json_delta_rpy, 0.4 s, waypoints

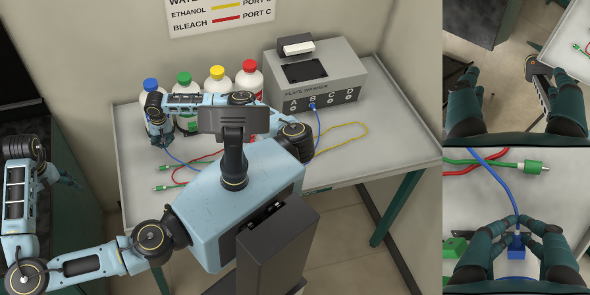R 570 -63 56, 5 -2 -100, 38 92 0, 0, tips 18 -5 131, 19 11 131, -19 14 130, -19 -12 130. L 407 368 316, 0 0 -100, 0 -100 0, 112, tips 19 66 131, 19 -66 131, -19 -66 131, -19 66 131. Base. Camera -389 349 1325, 50 -35 -79, -62 -79 -4

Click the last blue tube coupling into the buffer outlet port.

{"right": {"position": {"x": -3.9, "y": 0.0, "z": -1.2}, "rotation": {"roll": -0.3, "pitch": -0.4, "yaw": -0.3}, "thumb": {"thumb_x": 0.3, "thumb_y": 33.4, "thumb_z": -24.2}, "index": {"index_x": 0.0, "index_y": -43.9, "index_z": -38.4}, "middle": {"middle_x": 0.0, "middle_y": -42.7, "middle_z": -33.0}, "ring": {"ring_x": 0.0, "ring_y": 40.8, "ring_z": -32.7}}, "left": {"position": {"x": 3.3, "y": -1.0, "z": -0.8}, "rotation": {"roll": 0.1, "pitch": 0.2, "yaw": 0.0}}, "base": {"forward": 0.4, "left": -0.1, "turn_left": 0.0}}
